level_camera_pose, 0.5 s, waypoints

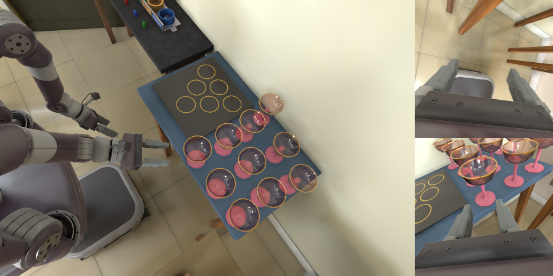R -75 635 206, 90 42 9, 10 0 -99, 45. L -349 887 399, 52 85 -5, 57 -39 -72, 94. Base. Camera 1515, 8 92 38, 100 -9 0
R481659301590542509510500401045 L413722350552585495557461428094 B500500500

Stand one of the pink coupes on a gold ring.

R503669304
